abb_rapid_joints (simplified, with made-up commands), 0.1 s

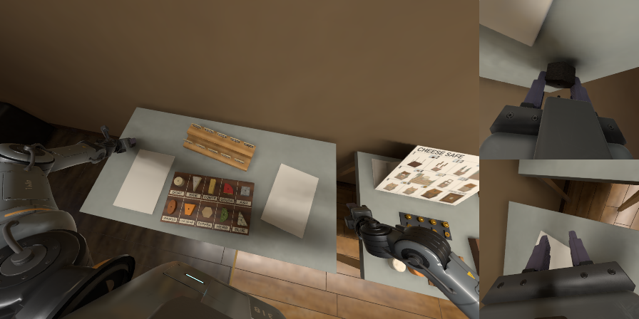R joints 60 79 -87 129 -54 -48 6, 408 -375 215, 49 -17 -86, -77 -54 -34, 36. L joints 49 72 -120 53 9 0 -50, 379 777 38, 51 32 -80, -53 85 0, 47. Torso joints 558. Base. Head 22 69. Camera 212 20 865, 34 13 -93, 37 -93 0
T_ROB_R: MoveAbsJ [60.0,78.7,-86.9,128.9,-53.8,-48.0,5.5], v10, fine, tool0;
T_ROB_R: g_MoveTo 36.3;
T_ROB_L: MoveAbsJ [48.5,71.5,-120.3,53.3,9.1,-0.4,-50.4], v10, fine, tool0;
T_ROB_L: g_MoveTo 47.0;
Set_torso [558.0];
Set_base [0.0,0.0,0.0];
Set_head [21.6,68.8];

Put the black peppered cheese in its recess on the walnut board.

T_ROB_R: MoveAbsJ [60.0,78.9,-86.9,129.0,-53.7,-48.0,5.4], v10, fine, tool0;
T_ROB_L: MoveAbsJ [55.7,80.8,-120.1,68.9,5.3,-5.2,-59.0], v800, fine, tool0;
T_ROB_L: g_MoveTo 43.1;
Set_base [-0.1,0.0,0.0];
